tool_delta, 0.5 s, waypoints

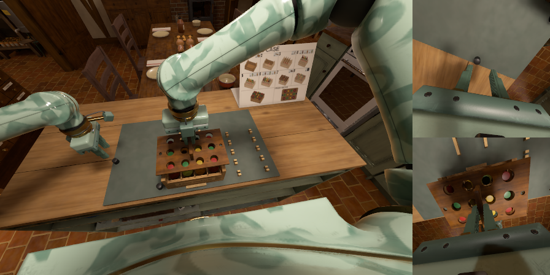R -53 360 243, 0 100 0, 99 0 16, 11. L -378 447 255, 0 100 -2, 35 -2 -94, 37. Base. Camera 571, 0 82 57, 100 0 0

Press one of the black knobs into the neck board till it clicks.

R500500500500500500489 L485489549501499522500 B500500500
